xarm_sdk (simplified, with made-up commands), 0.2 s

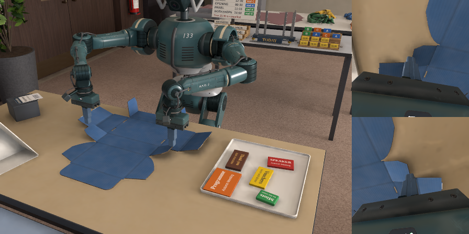R 554 -196 61, 0 -1 -100, -1 -100 1, 0. L 558 197 57, 2 -1 -100, -1 -100 1, 0. Base. Camera 1531 695 709, -80 -40 -45, -44 90 -1
right.set_servo_cartesian([554.0, -196.2, 61.2, 179.2, -0.1, -0.5])
right.set_gripper_position(0)
left.set_servo_cartesian([558.3, 197.0, 56.8, 179.5, -1.0, -0.7])
left.set_gripper_position(0)
base.move(0.0, 0.0, 0.0)

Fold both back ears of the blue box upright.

right.set_servo_cartesian([553.6, -214.9, 42.2, 181.7, 0.2, -0.4])
left.set_servo_cartesian([557.7, 215.5, 37.8, 177.6, -1.2, -0.7])
